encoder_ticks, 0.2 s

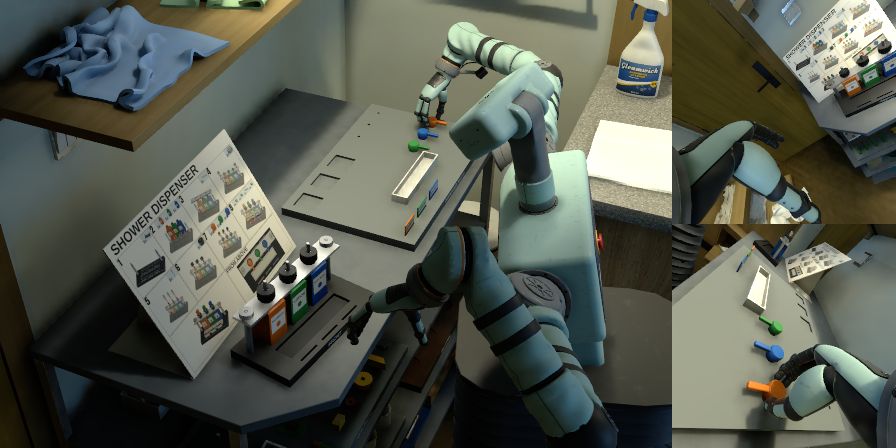R joints 150 132 -143 59 160 -102 -59, 305 -674 42, 0 0 -100, 73 68 0, 24, tips 13 21 105, 20 57 105, 5 57 105. L joints 130 131 -62 128 156 -120 72, 301 382 316, 0 0 -100, -100 0 0, 81, tips 13 10 103, 18 -89 104, 3 -90 105. Torso joints 158. Base. Camera 203 1411 1329, 13 -78 -61, -99 -15 -2
3757,3554,425,2714,3865,887,1374,24,13,21,105,20,57,105,5,57,105,3531,3542,1339,3503,3820,682,2871,81,13,10,103,18,-89,104,3,-90,105,158,0,0,2048

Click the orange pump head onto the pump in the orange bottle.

3769,3555,407,2710,3862,896,1365,6,14,36,100,19,52,104,5,53,103,3530,3540,1339,3503,3820,682,2872,81,13,10,103,18,-89,104,3,-90,105,158,0,0,2048
